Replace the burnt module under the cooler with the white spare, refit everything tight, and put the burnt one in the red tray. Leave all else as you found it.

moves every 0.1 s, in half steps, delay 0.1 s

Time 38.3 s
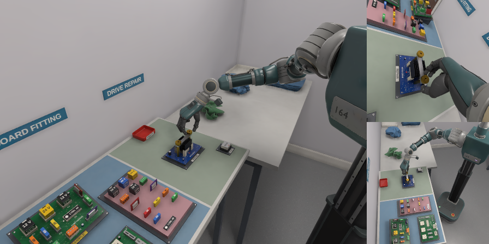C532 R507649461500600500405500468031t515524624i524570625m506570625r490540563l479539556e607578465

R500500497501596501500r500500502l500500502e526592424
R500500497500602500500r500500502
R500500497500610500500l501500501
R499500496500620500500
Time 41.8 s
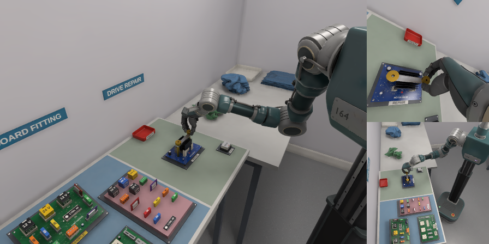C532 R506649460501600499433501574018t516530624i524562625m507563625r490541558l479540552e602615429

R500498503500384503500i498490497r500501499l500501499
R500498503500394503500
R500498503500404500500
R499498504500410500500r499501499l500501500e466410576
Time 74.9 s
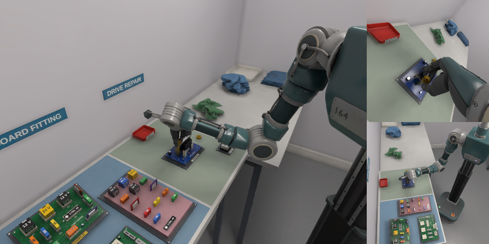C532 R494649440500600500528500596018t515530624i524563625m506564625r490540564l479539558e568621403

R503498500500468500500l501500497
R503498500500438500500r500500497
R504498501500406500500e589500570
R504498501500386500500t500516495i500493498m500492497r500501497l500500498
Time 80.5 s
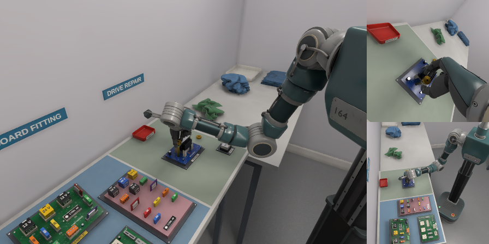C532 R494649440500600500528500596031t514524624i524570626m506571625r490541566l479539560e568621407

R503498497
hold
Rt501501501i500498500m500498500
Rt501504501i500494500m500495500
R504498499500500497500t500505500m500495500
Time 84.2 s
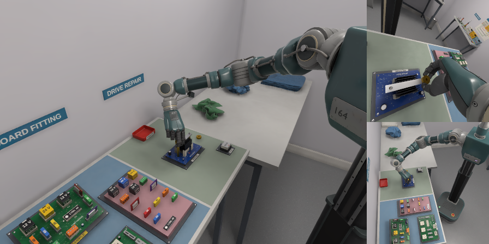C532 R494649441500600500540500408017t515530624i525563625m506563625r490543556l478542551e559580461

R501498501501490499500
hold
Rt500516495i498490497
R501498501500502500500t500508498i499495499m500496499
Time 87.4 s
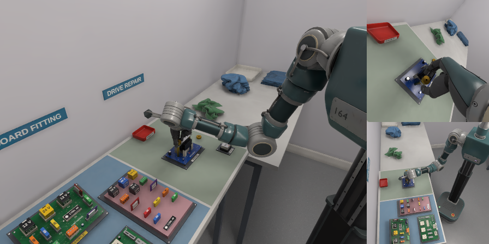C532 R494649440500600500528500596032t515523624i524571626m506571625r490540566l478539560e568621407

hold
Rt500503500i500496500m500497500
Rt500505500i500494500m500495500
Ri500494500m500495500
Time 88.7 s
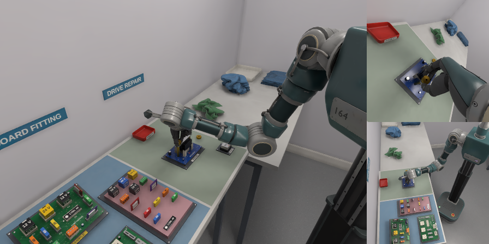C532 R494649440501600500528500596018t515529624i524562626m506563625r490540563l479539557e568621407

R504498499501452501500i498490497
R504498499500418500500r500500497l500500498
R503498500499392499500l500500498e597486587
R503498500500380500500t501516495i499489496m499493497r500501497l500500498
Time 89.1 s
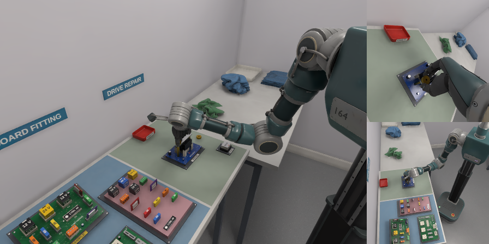C532 R494649440500600500496500600018t515529624i524562626m506562625r490540560l479540554e577621413

R503498500499376501500t501518495m499492497l500501498
R503498500499376501500t501519494i498488496e584428628
R503498500500376500500r499501499l500501499
R501498501500380500500l500501499
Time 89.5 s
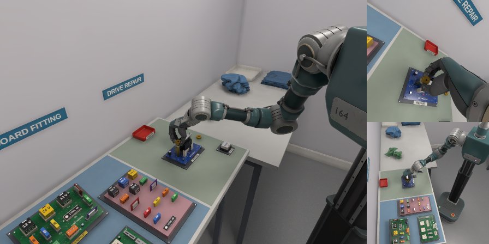C532 R494649440500600500422500563017t515530624i525562626m506562625r490541557l479540552e596612435

R500498500497386500500r500502499
R500498500497398500500
R500498500499408499500e457382587
R500498500500416500500
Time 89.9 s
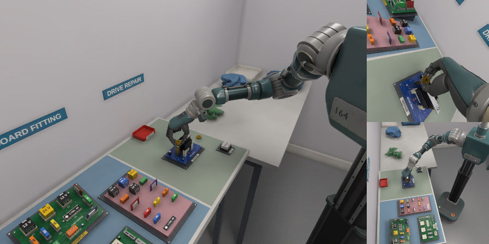C532 R495649440501600500401501488017t515530624i524562626m506562625r490543556l478541551e598589461

R500498500500418500500e447440535
R500498500500418500500
R500498500499414499500
R501498501499402499500
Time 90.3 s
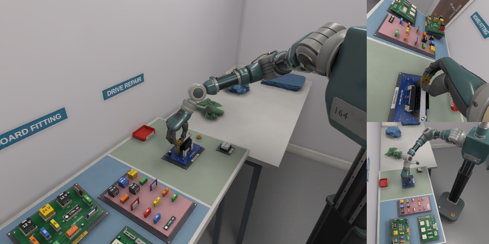C532 R495649440500600501424501435017t515530624i524562626m506562625r490543556l478541551e588575469

R501500501499388499500
R500500500500380500500
R501498501500380500500
R501498501501390499500
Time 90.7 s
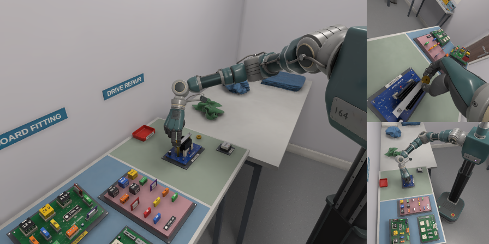C532 R495649440500600500488500401017t515530624i524562626m506562625r490543556l478541551e572577466

R501498501501402499500
R501498501501434499500
R501498501501470499500
hold
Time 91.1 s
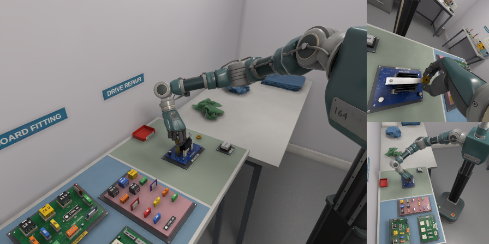C532 R494649440500600499552500414017t515530624i524562626m506562625r490543556l478541551e557580460

hold
R501500501503504500500t500515496i498490497m500493497
R501500501503510500500t500506499i499496499m500497499
R501498501501528501500t500499500i500501500m500501500
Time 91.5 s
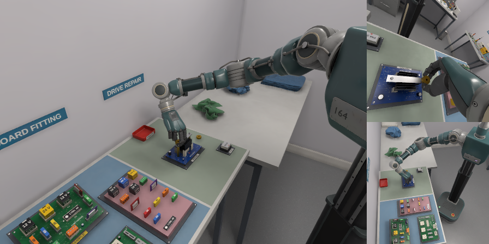C532 R494649440500600500554500416017t515530624i524562626m506562625r490543556l478541551e556581459

R501500501501552501500i500501500m500501500
R501500501501580501500t501498500i500502500m500501500
R501500499501602501500t501498500i500502500m500501500
R501496499501614501500t501496500i500504500m500504500
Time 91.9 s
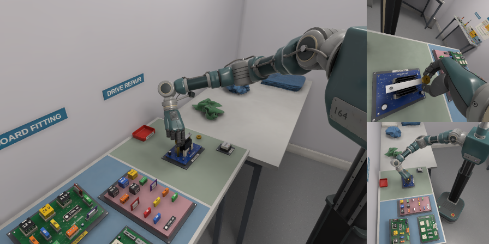C532 R494649441500600500523500403021t514528624i525565626m506565626r490543556l478541551e563579463

R501496499499618501500t500496500i499507499m500506499r500497503l501498503
R501496499500610503500i499504499r500498506l500498505
R501498499500600503500m501502500r500499504l500499504
R503498497500592503500r500500503l500500502e562498503
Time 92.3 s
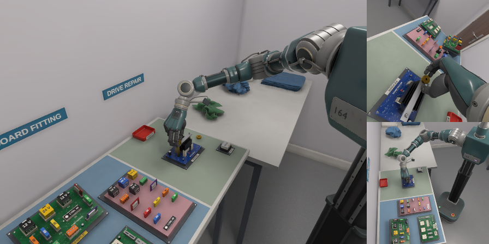C532 R495649441501600500447501415031t515524624i524571625m506570625r490540559l479540554e581574469

R503498497500588503500r500500502l500500502e568544478
R503498497500586500500e565576458
R503498497500588500500r500500502l500500502
R501498496501594501500r500500502e543606421
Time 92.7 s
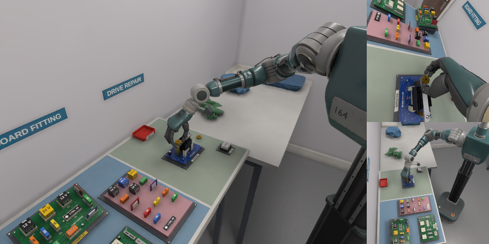C532 R495649441501600500408501462032t515524624i524571625m507571625r490541563l478539557e595581466

R500500497501602501500l501500502
R500500497501612501500r500500502
R501500496500620500500
R501500496501624499500l500500501
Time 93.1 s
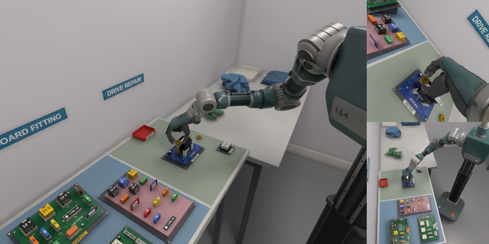C532 R495649441500600500405500531032t515524624i524571625m507571625r490541565l479539559e600603447

R500502494501624499500
R500502494501622499500e403552388
R500502494501620499500
R501500496501612499500
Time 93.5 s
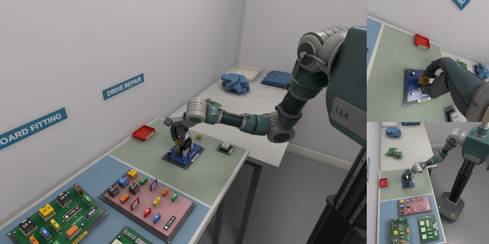C532 R494649441499600499462500592032t515524624i524571625m507571625r490541566l479539560e587619421

R501500493500598497500
R501498493500562497500
hold
hold
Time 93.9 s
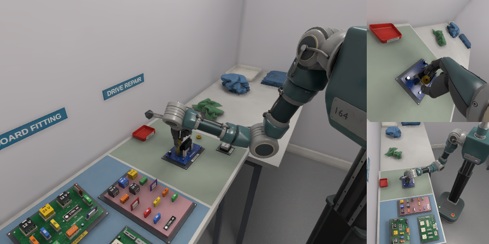C532 R494649440499600500526500596032t515524624i524571625m507571625r490541566l479539560e569621406

hold
hold
hold
Rt500502500i500498500m500497500
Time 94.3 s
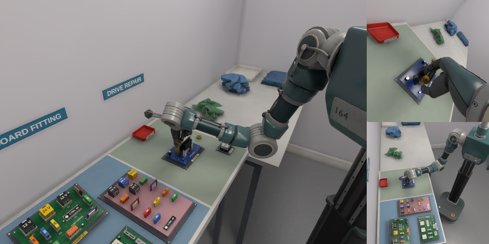C532 R494648440500600500528500596032t515524624i524571625m507571625r490541566l479539560e568621406

Rt500505500i500495500m500495500
Rm500495500
Rt500504500i500495500m500495500
Rt500504500i500495500m500495500
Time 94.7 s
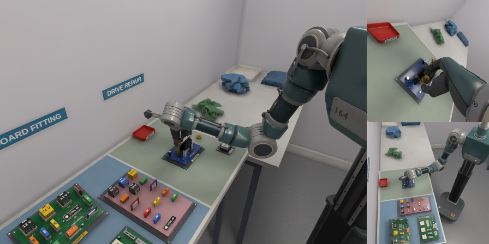C532 R494648440500600500528500596024t515527624i524567625m507566625r490541566l479539560e568621406

Rt500501500i500498500m500499500
Rt501506498i500498499m500497498l500500499
Rt501513496i499495498m499494497r500500497l500500497
R503500497500498500500t502518494i499492497m499491496l501500497
R503498500500480500500r500500497e520500523
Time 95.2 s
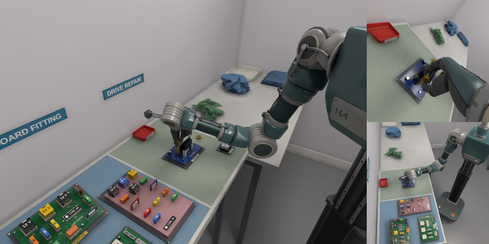C532 R494649440500600500528500596019t515530624i524565625m506564625r490541564l478539558e568621406

R503496503500454500500i499491498r500500497l501501498
R503496503500422500500l500500498
R503498503500396500500r499500497l500500498e596488583
R503498503500380500500t500517495r499500497l500500498
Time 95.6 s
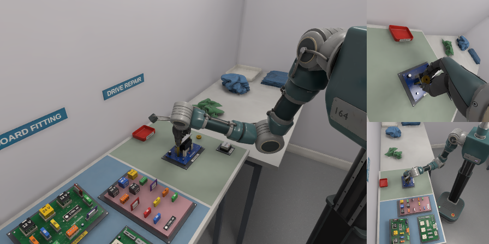C532 R494649440501600500489500599017t516530624i524564625m506562625r491540561l479540555e576621412

R501496501499376501500
R500496503499376501500m500494498r500501498l500501498e584432625
R500496500499376501500
R500496500500378500500
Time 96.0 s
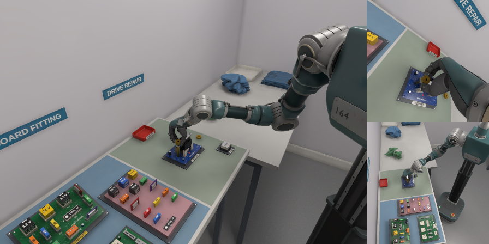C532 R495649440501600500417501556017t516530624i524563625m506562625r490541558l478541553e596613434

R500498500499384501500r500501499l500501499
R500496500499394501500
R500496500499406501500
R499498499500414500500t498516495i498491497m500493497r500501499e446404565
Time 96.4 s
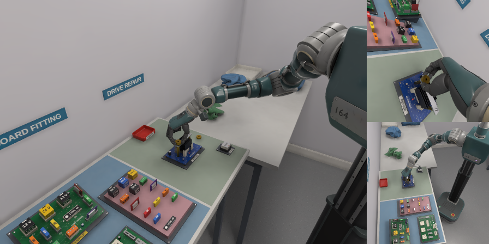C532 R495649441501600501402501482017t516531624i524564625m506563625r490542557l478542552e599590460

R497498500500416500500e445442535
R499496501500418500500
R499498501497416500500
R500498500499404499500
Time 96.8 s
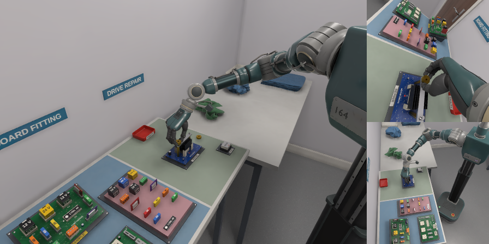C532 R495649441500600501428501431017t516531624i524564625m506563625r490543556l478542551e589576469

R500498500500388500500
R500498500500382500500
R500498500499382499500
R501498501499388499500
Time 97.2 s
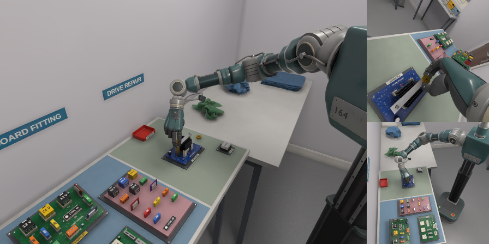C532 R494649441500600500496500400017t515531624i524564625m506563625r490543556l478542551e572577466

R503498500499398499500
R503498500501430499500
R503498500501468499500
hold
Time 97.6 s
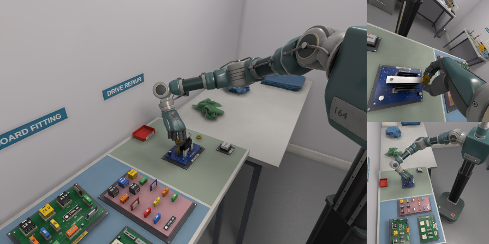C532 R494649441500600500553500415017t515531624i524564625m506563625r490543556l478542551e557581459

Rt499515495
Rt500512496i499493498m500493498
Rt500506499i499497499m500497499
R503498500501504501500t501500500i500501500m500500499
